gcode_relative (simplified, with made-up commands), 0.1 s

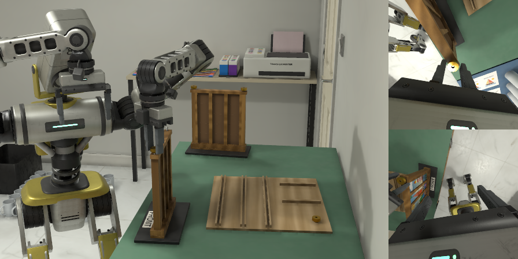R 340 31 375, 0 0 -100, 0 -100 0, 110. L 388 204 283, 0 0 -100, 93 36 1, 33. Base. Camera 1708 -159 762, -90 33 -30, 34 94 -1

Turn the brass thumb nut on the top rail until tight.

T2 G91 G1 X0.0 Y0.0 Z0.0 A0.0 B0.0 C0.0 S0.0
